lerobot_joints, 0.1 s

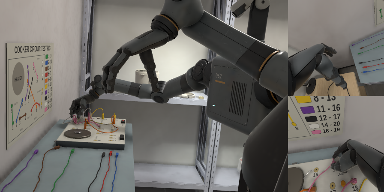R joints 16 59 20 51 71 -62 15, 534 -707 74, 32 50 -80, 71 -69 -14, 7, tips 17 30 124, 25 63 126, 6 44 75, -13 41 67. L joints 63 71 -31 124 71 -97 60, 547 184 372, 0 0 -100, -100 0 0, 96, tips 17 13 122, 29 -106 123, 6 -107 125, -18 -107 121. Torso joints 690. Base. Camera 769 811 468, -37 -91 -17, -93 36 8
{"right_j1.pos": 16.2, "right_j2.pos": 58.5, "right_j3.pos": 20.4, "right_j4.pos": 51.3, "right_j5.pos": 71.2, "right_j6.pos": -62.2, "right_j7.pos": 15.0, "right_grip.pos": 7, "right_thumb_x.pos": 16.5, "right_thumb_y.pos": 30.1, "right_thumb_z.pos": 124.1, "right_index_x.pos": 24.9, "right_index_y.pos": 63.1, "right_index_z.pos": 125.6, "right_middle_x.pos": 5.6, "right_middle_y.pos": 43.6, "right_middle_z.pos": 74.9, "right_ring_x.pos": -13.1, "right_ring_y.pos": 40.5, "right_ring_z.pos": 66.5, "left_j1.pos": 63.4, "left_j2.pos": 70.6, "left_j3.pos": -30.9, "left_j4.pos": 124.4, "left_j5.pos": 71.1, "left_j6.pos": -97.0, "left_j7.pos": 60.2, "left_grip.pos": 100, "left_thumb_x.pos": 16.9, "left_thumb_y.pos": 12.7, "left_thumb_z.pos": 121.9, "left_index_x.pos": 29.1, "left_index_y.pos": -106.0, "left_index_z.pos": 123.5, "left_middle_x.pos": 5.6, "left_middle_y.pos": -106.9, "left_middle_z.pos": 124.6, "left_ring_x.pos": -18.0, "left_ring_y.pos": -107.0, "left_ring_z.pos": 121.0, "t1.pos": 690.1, "forward.pos": 0.0, "left.pos": 0.0, "turn_left.pos": 0.0}

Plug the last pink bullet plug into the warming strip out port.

{"right_j1.pos": 16.9, "right_j2.pos": 58.2, "right_j3.pos": 20.1, "right_j4.pos": 49.7, "right_j5.pos": 71.3, "right_j6.pos": -61.7, "right_j7.pos": 13.7, "right_grip.pos": 6, "right_thumb_x.pos": 16.4, "right_thumb_y.pos": 30.3, "right_thumb_z.pos": 124.1, "right_index_x.pos": 24.9, "right_index_y.pos": 62.1, "right_index_z.pos": 124.6, "right_middle_x.pos": 5.6, "right_middle_y.pos": 43.4, "right_middle_z.pos": 74.8, "right_ring_x.pos": -13.3, "right_ring_y.pos": 40.5, "right_ring_z.pos": 66.7, "left_j1.pos": 63.4, "left_j2.pos": 70.6, "left_j3.pos": -31.0, "left_j4.pos": 124.4, "left_j5.pos": 71.0, "left_j6.pos": -97.0, "left_j7.pos": 60.2, "left_grip.pos": 100, "left_thumb_x.pos": 16.9, "left_thumb_y.pos": 12.7, "left_thumb_z.pos": 121.9, "left_index_x.pos": 29.1, "left_index_y.pos": -106.0, "left_index_z.pos": 123.5, "left_middle_x.pos": 5.6, "left_middle_y.pos": -106.9, "left_middle_z.pos": 124.6, "left_ring_x.pos": -18.0, "left_ring_y.pos": -107.0, "left_ring_z.pos": 121.0, "t1.pos": 690.1, "forward.pos": 0.0, "left.pos": 0.0, "turn_left.pos": 0.0}
